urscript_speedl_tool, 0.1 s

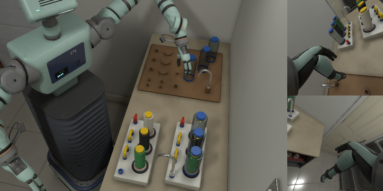R -325 778 357, 0 100 0, 74 0 -67, 81, tips 13 -10 103, 18 89 104, 3 90 105. L 179 884 967, -1 100 -1, -42 0 91, 54, tips 12 -6 104, 18 -73 105, 3 -72 105. Base. Camera 1906, 0 74 67, 100 0 0

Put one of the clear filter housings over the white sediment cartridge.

speedl(in_tool([-0.003, 0.000, 0.001, 0.00, 0.00, 0.00]), a=5) # right
rq_move(0) # right
set_thumb([0.000, 0.000, 0.000]) # right
set_index([0.000, 0.000, 0.000]) # right
set_middle([0.000, 0.000, 0.000]) # right
speedl(in_tool([-0.188, 0.134, -0.004, -0.01, -0.04, -0.35]), a=5) # left
rq_move(85) # left
set_thumb([0.000, 0.000, 0.000]) # left
set_index([0.000, 0.000, 0.000]) # left
set_middle([0.000, 0.000, 0.000]) # left
set_base([0.000, 0.000, 0.00])
